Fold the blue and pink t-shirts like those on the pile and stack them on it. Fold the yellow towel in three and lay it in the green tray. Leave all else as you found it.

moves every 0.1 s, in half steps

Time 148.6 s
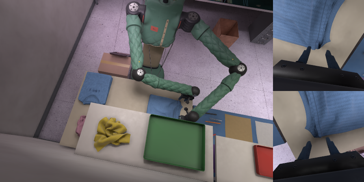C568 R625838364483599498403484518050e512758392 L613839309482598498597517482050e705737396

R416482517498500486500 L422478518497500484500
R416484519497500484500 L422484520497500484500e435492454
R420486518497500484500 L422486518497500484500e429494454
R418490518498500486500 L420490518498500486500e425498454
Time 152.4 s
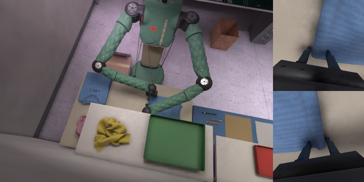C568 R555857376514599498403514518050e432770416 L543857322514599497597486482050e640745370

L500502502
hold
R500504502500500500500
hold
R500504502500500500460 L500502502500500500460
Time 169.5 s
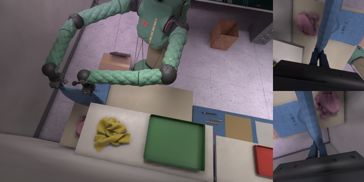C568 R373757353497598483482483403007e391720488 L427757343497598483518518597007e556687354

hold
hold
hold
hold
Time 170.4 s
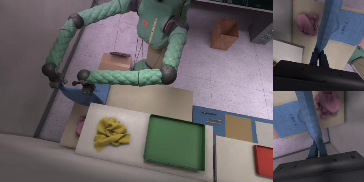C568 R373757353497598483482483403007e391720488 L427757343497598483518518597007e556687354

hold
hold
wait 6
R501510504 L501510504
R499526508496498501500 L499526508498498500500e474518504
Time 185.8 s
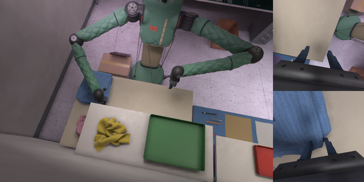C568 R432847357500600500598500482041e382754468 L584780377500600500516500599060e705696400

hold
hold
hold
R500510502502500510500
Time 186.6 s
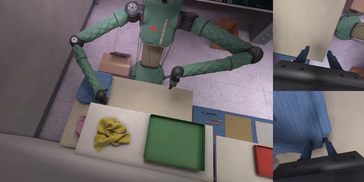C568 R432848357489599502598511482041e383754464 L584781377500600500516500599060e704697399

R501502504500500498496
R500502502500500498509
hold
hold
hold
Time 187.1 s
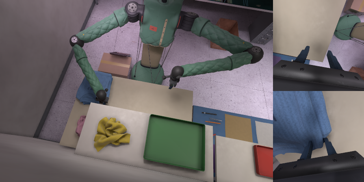C568 R432848357490599502598511482040e383754464 L584781377500600500516500599060e705696400

hold
R500502502498498500460
hold
hold
hold
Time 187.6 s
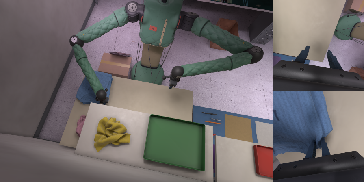C568 R431847357489599502598511482008e383753464 L584781377500600500516500599060e705696400

hold
hold
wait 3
R505502505
R505498505
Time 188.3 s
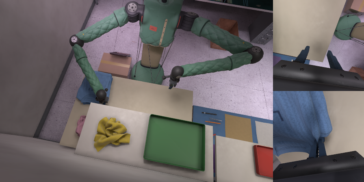C568 R432847357489599501598511482004e383753464 L584781377500600500516500599060e704697400

R507492503
R507484503
R507478503
R505476503
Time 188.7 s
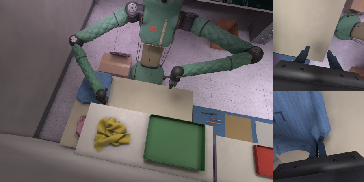C568 R432845357489599501598511482004e383753465 L584781377500600500516500599060e705696400

R505480503
R505484503
hold
hold
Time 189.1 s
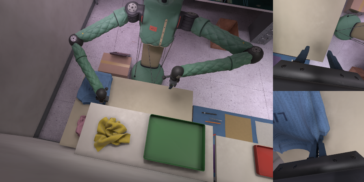C568 R433842357490599501598511482004e382752465 L584781377500600500516500599060e705696400

hold
hold
hold
R500498500
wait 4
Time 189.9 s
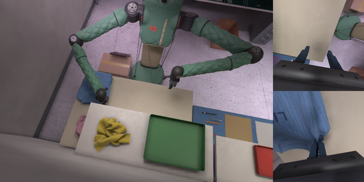C568 R433843357489599501598511482004e383752465 L584781377500600500516500599060e705696400

R502492502500500502500
R504486501501500504500
R508480501501500508500
R510480500502500510500
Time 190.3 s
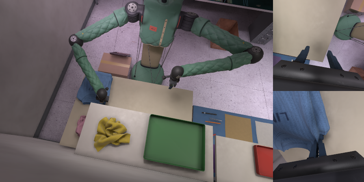C568 R433840357486599502597514482004e383751464 L584781377500600500516500599060e705696400

R514488502502500514500
R514500502503500516500
R513512502502500514500
R508518501502500510500
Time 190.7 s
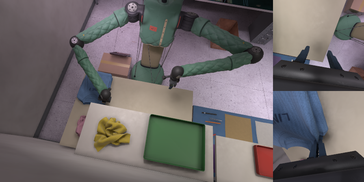C568 R436842357477597504596523483004e385751460 L584781377500600500516500599060e705696400

R506516501501500506500
R504510501501500504500
R502504502
hold
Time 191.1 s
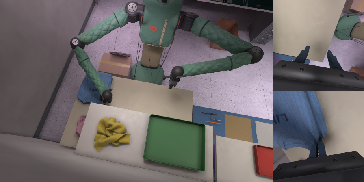C568 R436844357475597504595526483004e387752458 L584781377500600500516500599060e705696400

hold
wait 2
R510494500500500500526
R520488499
R520472497499500496500
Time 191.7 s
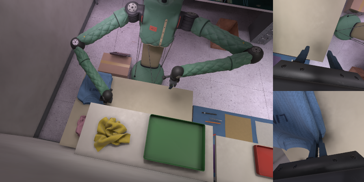C568 R438844357475597504595526483017e387752457 L584781377500600500516500599060e705696400

R511458496499500492500
R505450495498500488500
R503448493496500489500
R496448490492502489500
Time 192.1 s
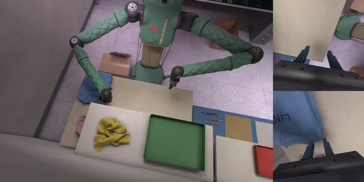C568 R439835355482598503597519482030e385750459 L584781377500600500516500599060e705696400

R492450489490504490500
R487450486488504490500
R481452487486506490500
R476456488486506490500
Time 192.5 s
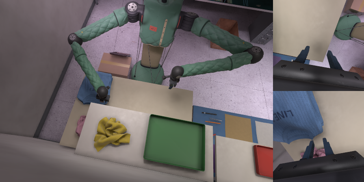C568 R437825352489599495597510478030e382747464 L584781377500600500516500599060e705696400

R471458487486504490500e489486518
R469462487486504492500
R469466487486504492500
R472472489489504494500
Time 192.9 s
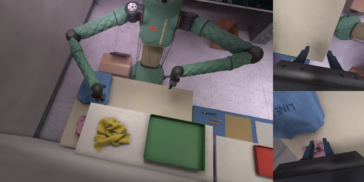C568 R430818349495599486597502475030e379743470 L584781377500600500516500599060e705696400

R481478493493502495500
R491488497
hold
R502496502
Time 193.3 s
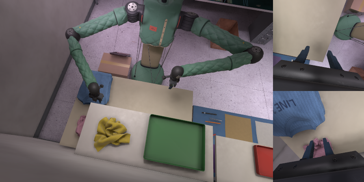C568 R427816348497599483596499474030e378743472 L584781377500600500516500599060e705696400

hold
R500496500500500500540
R492500487502500500540
R479504471504500499540
R463508452508500499540
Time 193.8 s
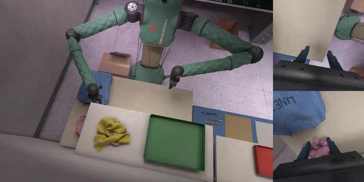C568 R425816345497599485596499474064e379743470 L584781377500600500516500599060e705696400

R452510437510500498536
R447510428512500498500
R446510426512500498500
R447510428512500498500
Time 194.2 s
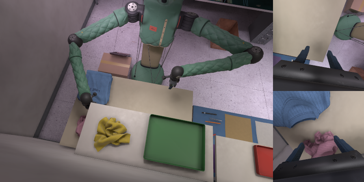C568 R414819331499600493596499474100e385745458 L583781377500600500516500599060e705696400

R448508432510500500500
R456506445508500501500
R469504461506500501500
R484500480
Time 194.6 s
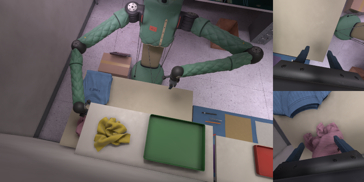C568 R405822319500600500596500474100e393747445 L583781377500600500516500599060e705696400

hold
hold
hold
R503508508500500500460
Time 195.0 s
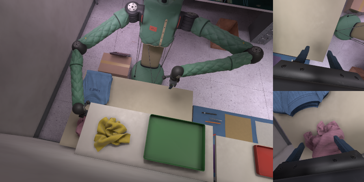C568 R404822318500600500596500474100e394747444 L584781377500600500516500599060e705696400

R506522513500500500460
R511538518500500500460
R514546522498500500461
R516552524
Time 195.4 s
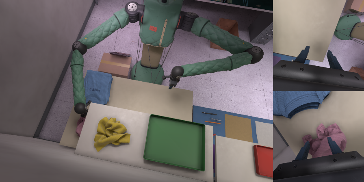C568 R406829321500600500596500474060e393750446 L584781377500600500516500599060e705696400

R514554522
R515554518
R517554513e519526482
R518558511
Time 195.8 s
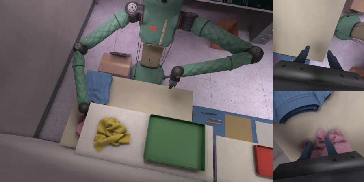C568 R409841325500600500596500474042e393754448 L584781377500600500516500599060e705696400

R517554507
R513556506
R509556505500500500500
R505544503
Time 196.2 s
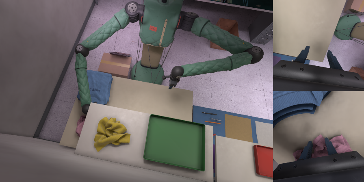C568 R411854325500600500596500474042e396759446 L584781377500600500516500599060e705696400

R503532504
R500514502
hold
hold
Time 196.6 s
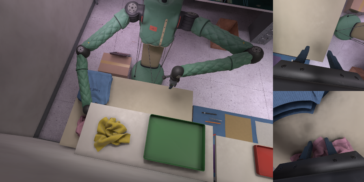C568 R411857325500600500596500474042e397761446 L584781377500600500516500599060e705696400

hold
R500506502500500500490
R500506502500500500490
R500506502502500498490
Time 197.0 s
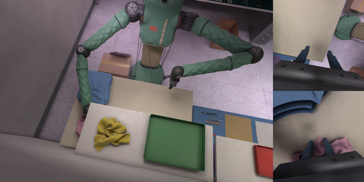C568 R411857325499600499596501473032e397761446 L584781377500600500516500599060e705696400

R503504504502500498490
R503506504500500498490
R505506503500500498490
R505506503500500500490
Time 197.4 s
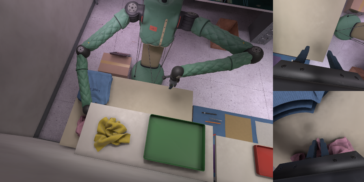C568 R411857325500600499596500473013e397761446 L584781377500600500516500599060e704696400

R505506503502500500493
R503506504502500498493
R503506504500500498493
hold
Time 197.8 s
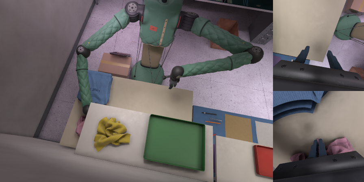C568 R411857325500600499596500473005e397761446 L584781377500600500516500599060e704696400

hold
hold
hold
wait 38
R519490503 L505498503500500502520
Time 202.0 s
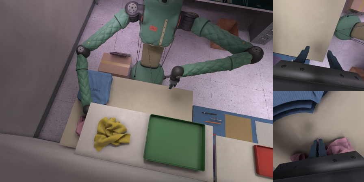C568 R411857325500600499596500473005e397761446 L584781377500600500516500599060e705696400

R537476504 L511498502499500506500
R561454501 L521498504500498510500
R578442505 L530496507500498514500
R596448505 L538494508499498518500
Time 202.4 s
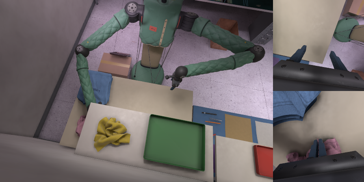C568 R424849326500600499596500473005e396759446 L588781377492600500515501599080e712699405

R603468508498502500500 L541494505500498520500
R605480506496504501500 L543496505500498520500
R605488508496506501500 L543496505500498520500
R603490510496506501500 L544494507500496520500
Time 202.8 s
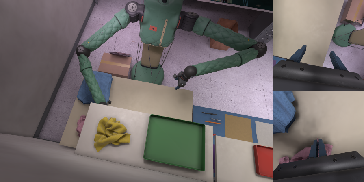C568 R446846327499600497595500470005e398758443 L597780378478598499513504599080e725707418

R604492514496504499500 L546492506501496520500e552528564
R606492516494504499500 L546490506501498520500
R603490519494504499500e529508469 L543488505500498520500
R603488519496504501500 L543490505500498520500
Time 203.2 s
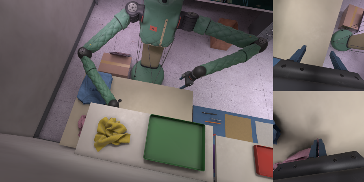C568 R467844330499600493594499467005e402759439 L606778378464593499510505599080e737713434

R601484521496506501500 L541490505500498522500
R601480523494506499500 L538488506500498522500
R596474526492508499500 L536488506500496520500
R594464526492508499500 L533488504500496520500
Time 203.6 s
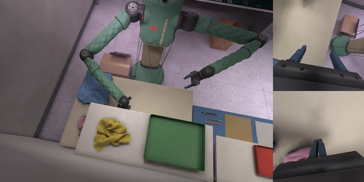C568 R488840334497599488593498462005e406760434 L615776379450587498507507600080e746719449

R592458527494506499500 L533488504501498520500
R588452527494506499500 L531488503501498518500
R584450528494506499500 L529488503499498518500
R584444530494508499500 L527488503499498518500
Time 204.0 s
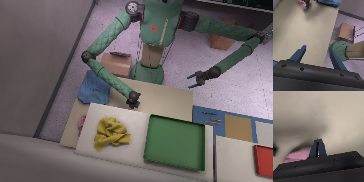C568 R507830340497599484591496458005e411759429 L622775379439579497505507600080e751724462

R578438531494508499500 L527486503499498518500
R577432531492506499500 L525486504499498518500
R568428531492506499500 L523486504499498518500
R558420532492508499500 L519484505501498520500
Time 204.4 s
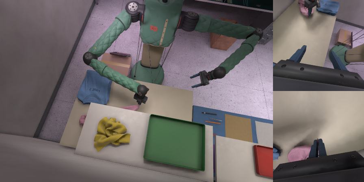C568 R522817346496598478589493454005e415756424 L627772380429570496502508600080e753727472

R546410533492510499500 L515482505502496522500
R528402530490510500500 L509482507500496524500
R513400526488508500500 L505482507498498525500
R504394526486506498500 L501482506500498524500
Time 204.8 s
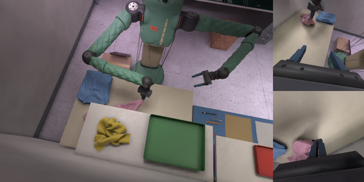C568 R527800351495596472586490450005e416748421 L629769380419559495499508600080e755729480

R502394524486506498500 L501482506500498522500
R501396520488506500500 L501484504500498520500
R503392520488506500500 L501484506499498518500
R503392518488506500500 L501484506501498518500e501510508
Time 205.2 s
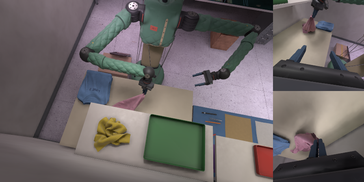C568 R528775355494592462583484447005e414738421 L630766381411545493496507600080e755730484

R501392518488506500500 L501484506501498518500
R501392516490504500500 L501482504499498518500
R500392514490504500500 L499484504499498516500
R500394512490504500500 L499486504501498516500
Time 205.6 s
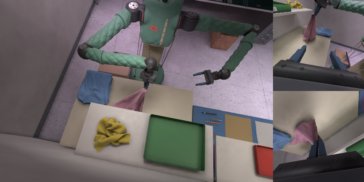C568 R529754358493589455581479446005e414728420 L630764381406533492494507600080e756733487

R500388512488506500500 L499484504501498518500
R500392510488506500500 L499484504499498518500
R499390508488506500500 L499484504499496518500
R497392507488506500500 L499484504499498516500
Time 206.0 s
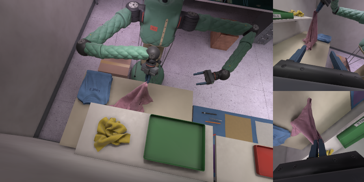C568 R529732359491585448579475444005e416716420 L630761381403521490491505599080e756734490

R497390505488506500500 L499482504501498516500
R496388503487504498500 L498482502501498518500
R498392500487504498500e513436502 L498484502499498516500
R496388501486506498500e507404517 L498484502499498516500
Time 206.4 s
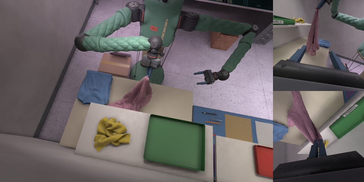C568 R529713359490581442577470444005e417703420 L630759381401511489490505599080e756735491

R496388503486506498500e507408519 L498484502500498514500
R494388503484504499500e506410525 L498482502500498514500
R494390501484504499500e507410529 L498482502500498514500
R490390502485506496500e508426525 L498482502500498514500
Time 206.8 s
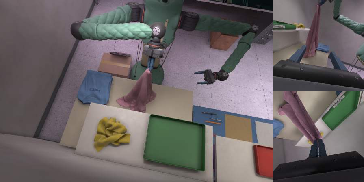C568 R528687359488574433575463445005e418683427 L630755381401499488488503599080e756736491

R488390502485504496500 L498484502498498514500
R488390500485504496500 L498484502498498514500
R488390502486504498500 L498482500500498514500e500494486
R488388502486506498500 L498482502500498514500e500492486
